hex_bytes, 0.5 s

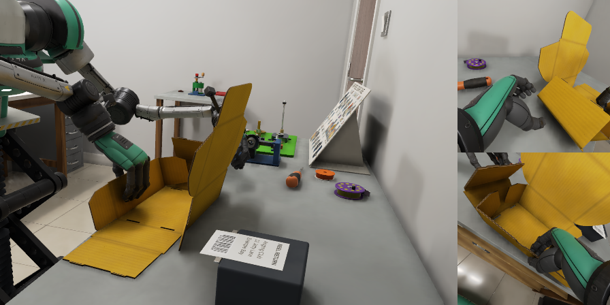R -189 305 765, -4 99 13, 99 6 -13, 0, tips 14 39 124, 21 55 124, 4 53 125, -13 49 121, -28 53 109. L -1 270 958, -37 59 -72, -84 13 53, 61, tips 15 -8 125, 21 -85 125, 4 -85 125, -13 -85 122, -28 -87 109. Base. Camera 344, 2 26 97, 100 -8 0

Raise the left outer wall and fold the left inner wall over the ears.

7E880F8D27F27F780DFFF82280B7FC8027EC8028097F47FE7FA80F80580080080079C7818CA7DC8537355B3800800800800800800800800800800800800800800800800800800
